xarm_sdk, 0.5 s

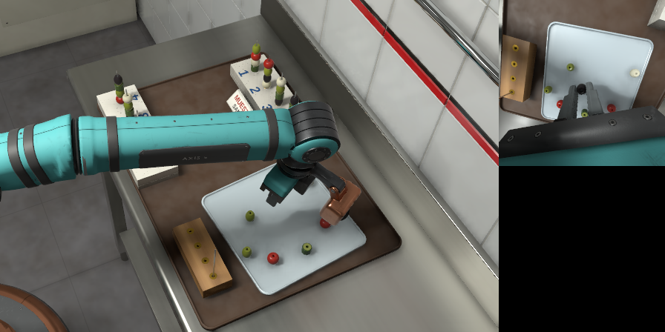R 677 -346 102, -5 20 -98, 98 22 0, 16. Camera 109 -810 1132, 44 42 -79, 74 -67 5
arm.set_servo_cartesian([677.0, -346.3, 102.3, -179.8, -11.7, 102.4])
arm.set_gripper_position(127)

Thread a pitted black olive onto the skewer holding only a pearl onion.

arm.set_servo_cartesian([644.2, -218.3, 132.3, -179.7, -12.0, 120.0])
arm.set_gripper_position(115)
